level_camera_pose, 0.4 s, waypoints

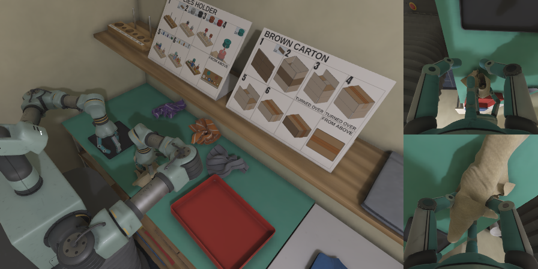R -179 976 725, 6 100 7, -57 9 -82, 27, tips 0 -31 147, 13 12 143, -12 12 142. L -353 943 806, 22 96 -19, 19 15 97, 39, tips 0 27 146, 24 -14 147, -24 -14 147. Base. Camera 1043, 4 71 70, 100 -6 0
R455744431506600507443509418027t500500500i500500500m500500500 L412736452522596481519515597039t500500500i500500500m500500500 B500500500

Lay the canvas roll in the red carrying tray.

R462738434518596521442528424012t500516494i495492497m503493497 L412736451522596481520515597039i499500500m501501500 B499500500
